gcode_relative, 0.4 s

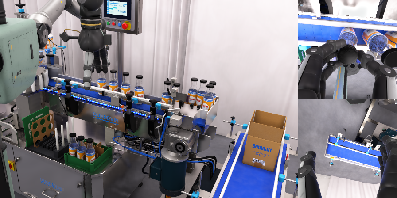R 446 -190 839, 0 0 -100, 0 100 0, 126, tips 0 -75 145, 23 74 147, 0 74 147, -23 74 147. L 253 799 537, -1 4 -100, 92 -39 -2, 35, tips 0 27 144, 23 -11 146, 0 -25 146, -23 -13 146. Base. Camera 660 -1035 1146, -4 91 -40, 100 6 4

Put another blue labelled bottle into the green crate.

T2 G91 G1 X-0.1 Y0.1 Z27.6 A0.0 B0.0 C0.0 S19.8
